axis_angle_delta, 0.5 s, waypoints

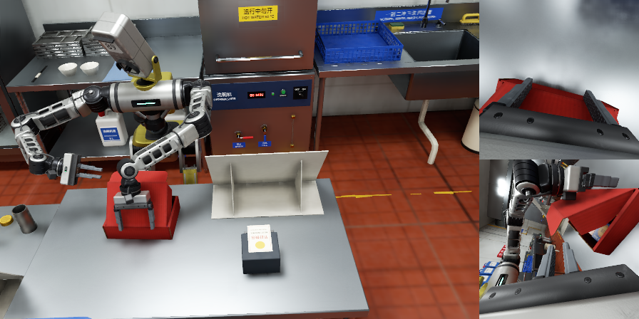R 413 -149 980, 3 97 -24, 57 -21 -79, 16. L 589 0 877, 37 2 -93, -4 -100 -3, 100. Base. Camera 1526 370 1867, -79 0 -61, 3 100 -5

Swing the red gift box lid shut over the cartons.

right position: -1.5 0.6 2.0; rotation: -0.53 -0.76 0.37 20.5
left position: -0.6 0.0 -1.8; rotation: -0.69 0.57 0.45 2.6; gripper: 10.0
base: 0.0 0.0 0.0
